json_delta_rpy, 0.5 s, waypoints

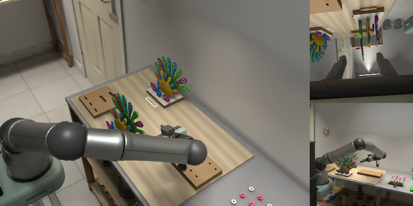R 445 -237 183, 1 91 -40, -100 2 0, 65. Camera 12 -855 971, 43 62 -65, 82 -58 0

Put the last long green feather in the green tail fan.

{"arm": {"position": {"x": 0.0, "y": -19.1, "z": 57.3}, "rotation": {"roll": -0.1, "pitch": -0.4, "yaw": 0.2}, "grip": 1.00}}
